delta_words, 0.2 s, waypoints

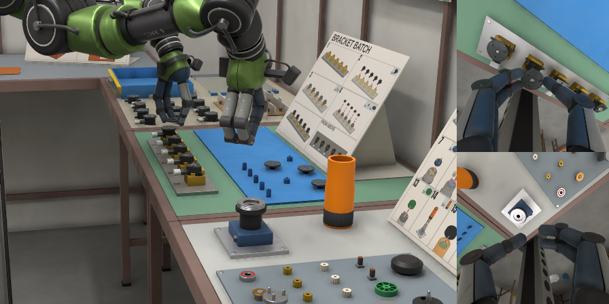R 34 321 1158, 0 100 0, -38 0 -92, 17, tips 0 -18 129, 12 16 131, -12 17 130. L -118 416 1709, 1 100 0, 65 0 -76, 30, tips 0 24 145, 12 -23 146, -12 -22 147. Base. Camera 1311, 0 28 96, 100 -2 0

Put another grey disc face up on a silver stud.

R right 0 open 1t500500500i500500500m500499500 L left 1 down 4 tipaway 0 close 15t500492498i500507498m500507498 B500500500
